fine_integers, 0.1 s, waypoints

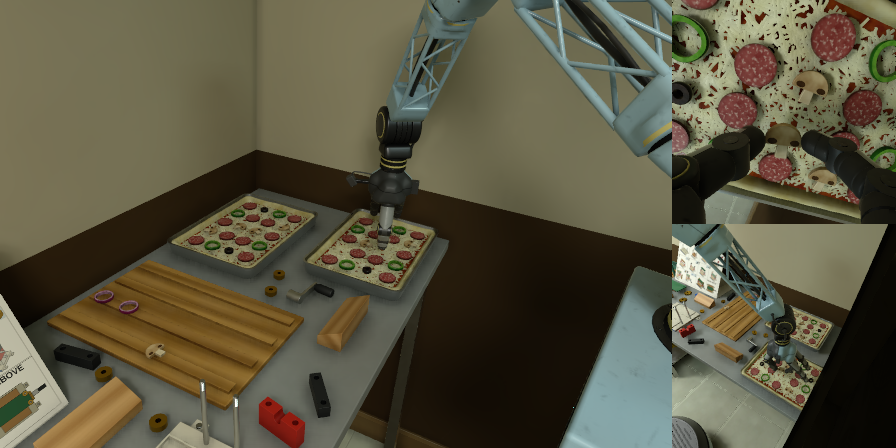R 687 -354 951, 1 -3 -100, 50 -86 3, 30, tips 0 -28 176, 30 112 167, 0 25 178, -30 113 166. Camera 175 572 1515, 51 -72 -46, -79 -61 8
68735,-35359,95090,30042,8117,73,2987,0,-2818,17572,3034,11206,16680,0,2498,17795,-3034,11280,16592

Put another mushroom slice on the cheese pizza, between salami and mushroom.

68630,-36514,94570,29997,8161,151,1606,0,-2666,17572,3034,11154,16674,0,2173,17715,-3034,11245,16616
